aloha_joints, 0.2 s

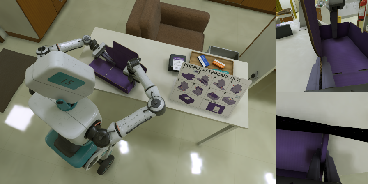R joints 107 28 -104 94 -76 83 -121, 475 -113 25, 0 0 -100, 6 -100 0, 9. L joints 64 49 -69 81 -40 60 -79, 534 98 41, 6 -93 -36, -100 -6 1, 3. Torso joints 273. Base. Camera -35 -457 1165, 38 22 -90, 59 -81 5
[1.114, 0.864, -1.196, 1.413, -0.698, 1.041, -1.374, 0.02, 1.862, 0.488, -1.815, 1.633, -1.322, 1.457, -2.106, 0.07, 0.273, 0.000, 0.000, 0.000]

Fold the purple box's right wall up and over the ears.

[1.117, 0.865, -1.198, 1.414, -0.705, 1.041, -1.374, 0.33, 1.861, 0.494, -1.812, 1.634, -1.318, 1.456, -2.111, 0.01, 0.273, 0.000, 0.000, 0.000]
